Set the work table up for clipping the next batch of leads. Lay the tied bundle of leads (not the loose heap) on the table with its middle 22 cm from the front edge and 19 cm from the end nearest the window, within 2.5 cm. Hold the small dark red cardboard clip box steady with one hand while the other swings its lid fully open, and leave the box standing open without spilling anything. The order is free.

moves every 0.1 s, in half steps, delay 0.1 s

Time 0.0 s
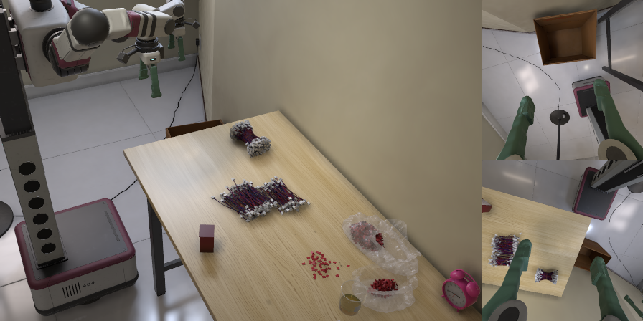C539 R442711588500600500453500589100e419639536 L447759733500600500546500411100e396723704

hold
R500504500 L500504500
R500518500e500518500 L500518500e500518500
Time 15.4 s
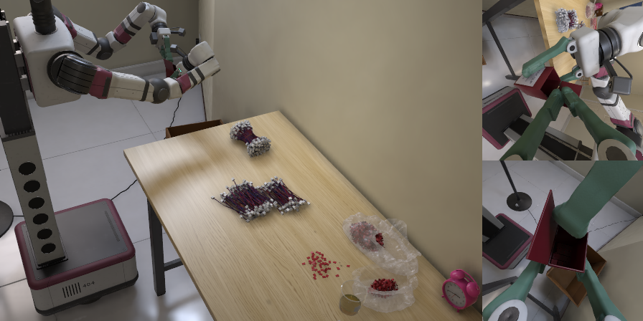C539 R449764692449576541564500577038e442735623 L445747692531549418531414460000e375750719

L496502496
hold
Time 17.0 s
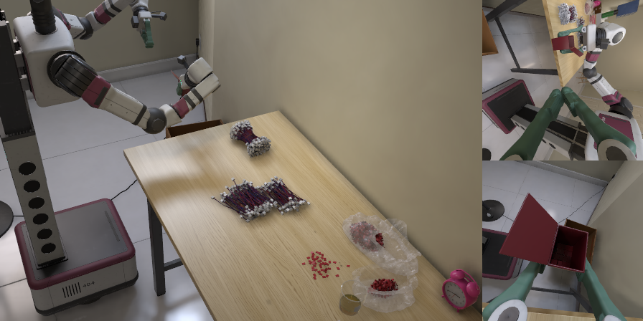C539 R463765671476575561593500537038e441752599 L425739708531549418531414460000e353739738

R554502413500558500500
R551504411500558500500
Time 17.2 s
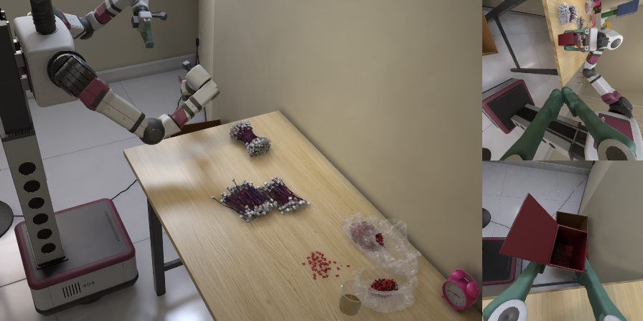C539 R469765661489576564599501516038e441754588 L425739709531549418531414460000e353738738

R547504412500558500500
R543502413500558500500
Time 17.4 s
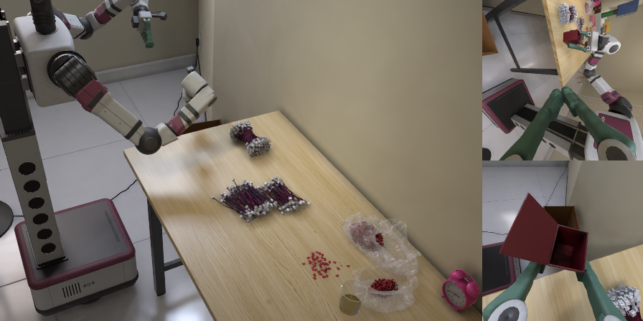C539 R473766654500576565600500499038e439755577 L424739709531549418531414460000e353738738

R538502411499558499500
R534502410500558500500
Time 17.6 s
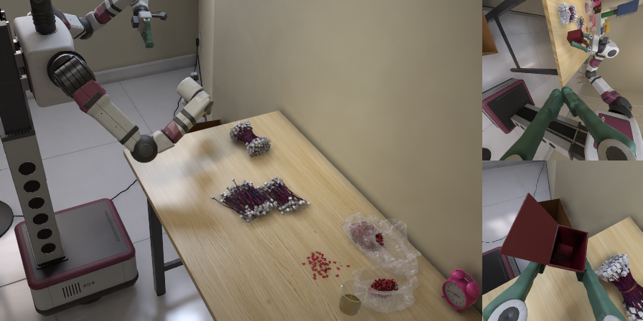C539 R480766641518576563596501472038e438754566 L425739709531549418531414460000e353738738

R534504410500558500500
R533504408499558501500
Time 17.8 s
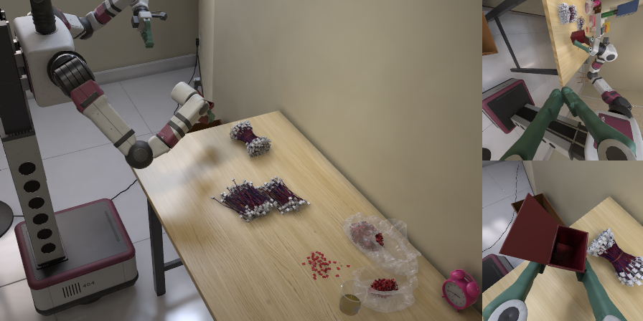C539 R483766631531576558588500452038e436752556 L424739709531549418531414460000e353738738

R533502408500558500500
R532502407500558500500
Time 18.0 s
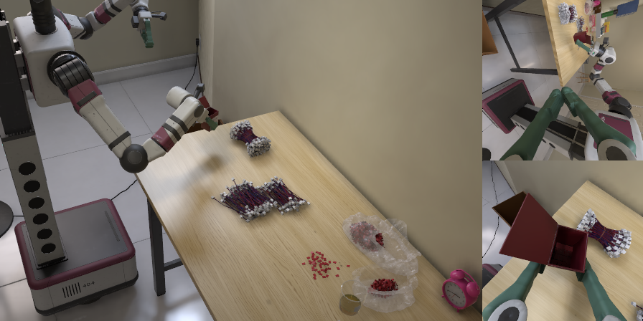C539 R486766624540576552579500438038e434748548 L424739709531549418531414460000e353738738

R527502405500558500500
R523502406500560500500
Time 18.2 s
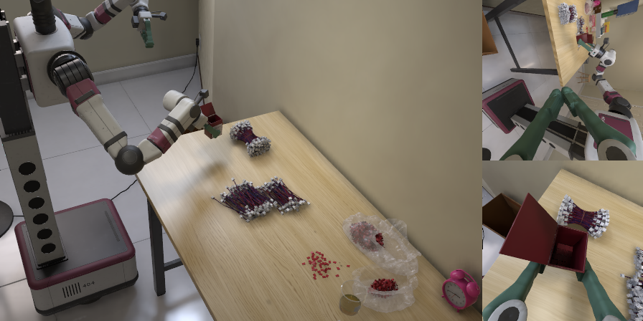C539 R490767611553576539559501419038e432743541 L425739709531549418531414460000e353738738

R519504405499560501500
R516502405499558501500
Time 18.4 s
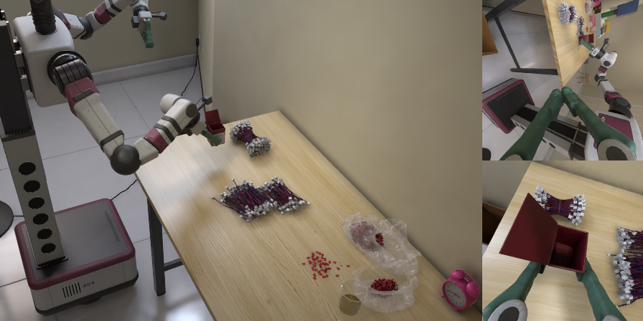C539 R493767600560576527539501408038e430739535 L424739709531549418531414460000e353738738

R512502403499558501500
R511502401499560499500
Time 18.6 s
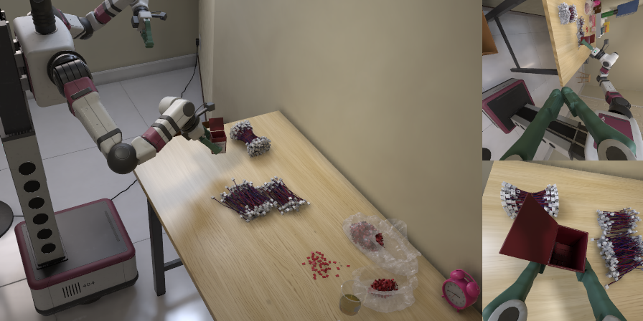C539 R495767590564576513519501402038e430735532 L424739709531549418531414460000e353738738

R511502401499560499500
R509504403500558500500
